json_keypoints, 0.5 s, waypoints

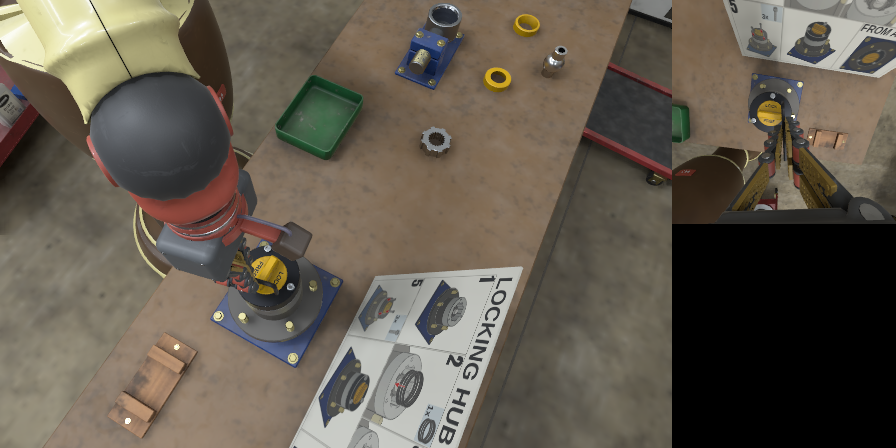R 470 -373 210, 0 -2 -100, 6 -100 2, 4. Camera 629 -487 726, -13 38 -91, 94 35 1
{"arm": {"points": [470.5, -370.6, 330.3, 469.7, -360.9, 210.1, 471.2, -384.4, 210.5]}}

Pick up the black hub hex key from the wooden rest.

{"arm": {"points": [475.5, -342.6, 311.0, 477.1, -334.1, 190.8, 474.2, -354.3, 191.1]}}
